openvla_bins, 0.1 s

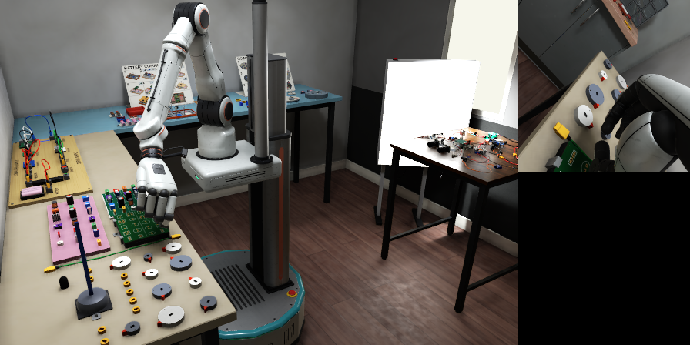R -292 155 1214, -18 97 15, 49 23 -84, 3, tips 24 49 154, 26 84 156, 8 62 106, -14 57 94, -30 55 85. Base. Camera 1516, -2 -92 -39

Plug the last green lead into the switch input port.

120 130 124 133 121 120 6 128 128 128 128 128 128 128 128 128 128 128 128 128 128 128 128 128 128
